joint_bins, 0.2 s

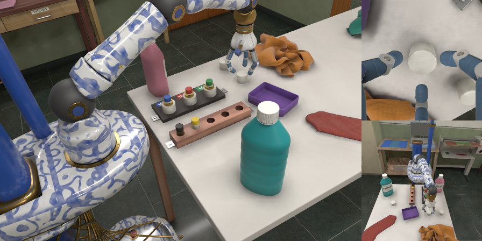R joints -2 57 16 56 -14 68 -85, 663 101 58, 0 1 -100, -19 98 1, 53, tips 0 -35 146, 30 17 146, -30 17 146. Torso joints 589. Base. Camera 60 -683 669, 29 70 -65, 88 -47 -11

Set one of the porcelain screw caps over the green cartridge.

128 131 127 132 127 122 129 96 128 128 128 128 128 128 128 128 128 128 128 128 128
